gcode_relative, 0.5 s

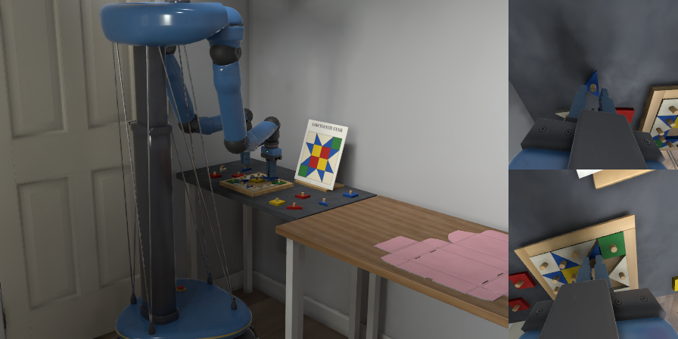R 448 -60 53, 0 0 -100, -10 -100 0, 11. L 520 212 46, 0 0 -100, -26 -97 0, 26. Base. Camera -1365 -2098 810, 62 74 -26, 77 -64 0

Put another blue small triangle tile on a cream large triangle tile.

T1 G91 G1 X2.7 Y-2.0 Z-13.4 A0.0 B0.0 C0.0 S0.0
T2 G91 G1 X0.9 Y-0.2 Z-15.5
